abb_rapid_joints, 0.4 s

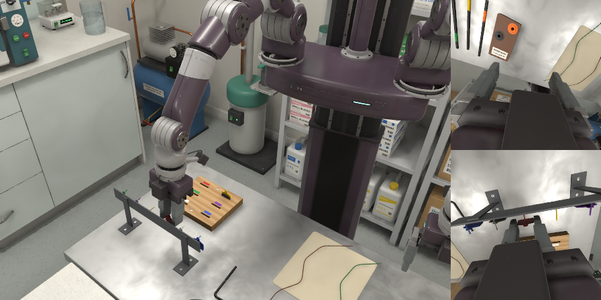R joints 7 48 42 49 0 35 3, 562 -250 90, 11 -1 -99, -18 -98 -1, 29. L joints 16 45 19 82 0 34 -16, 495 312 145, 0 0 -100, 0 -100 0, 94. Torso joints 879. Base. Camera 1103 186 781, -71 -38 -59, -47 88 0
T_ROB_R: MoveAbsJ [7.0,47.5,42.3,49.4,-0.1,34.6,3.5], vmax, fine, tool0;
T_ROB_R: g_MoveTo 29.4;
T_ROB_L: MoveAbsJ [15.9,44.8,18.8,82.4,0.1,34.0,-15.9], vmax, fine, tool0;
T_ROB_L: g_MoveTo 94.0;
Set_torso [879.2];
Set_base [0.0,0.0,0.0];

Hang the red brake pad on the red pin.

T_ROB_R: MoveAbsJ [7.0,48.5,41.5,48.5,-0.1,35.2,3.4], vmax, fine, tool0;
T_ROB_R: g_MoveTo 26.5;
